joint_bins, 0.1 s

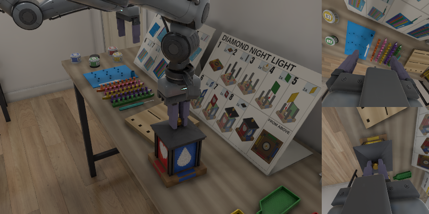R joints 78 77 -101 103 -69 -8 38, 387 -466 159, 0 -1 -100, 97 -23 0, 19. L joints 36 -11 -16 71 2 -108 18, 591 58 203, 0 0 -100, 0 -100 0, 94. Torso joints 616. Base. Camera -36 -915 592, 53 65 -54, 77 -63 0

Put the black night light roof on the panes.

127 128 128 127 129 128 128 0 128 128 128 128 128 128 128 255 128 128 128 128
